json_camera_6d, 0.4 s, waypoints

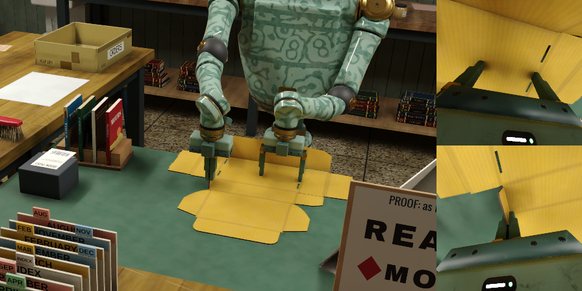R -23 82 1746, -4 89 45, 97 15 -21, 2. L 183 84 1837, -6 91 40, 97 15 -20, 103. Base. Camera 839, 5 -91 -41
{"right": {"position": [-0.023, 0.082, 1.746], "rotation": [0.255, -0.421, 0.870, 0.966, 0.150, -0.210], "gripper": 0.002}, "left": {"position": [0.183, 0.084, 1.837], "rotation": [0.238, -0.378, 0.895, 0.970, 0.145, -0.197], "gripper": 0.103}, "base": [0.000, 0.000, 0.000]}

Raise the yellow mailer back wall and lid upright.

{"right": {"position": [-0.017, 0.056, 1.758], "rotation": [0.251, -0.303, 0.919, 0.965, 0.153, -0.213], "gripper": 0.003}, "left": {"position": [0.184, 0.097, 1.845], "rotation": [0.249, -0.382, 0.890, 0.967, 0.150, -0.206], "gripper": 0.103}, "base": [0.000, 0.000, 0.000]}
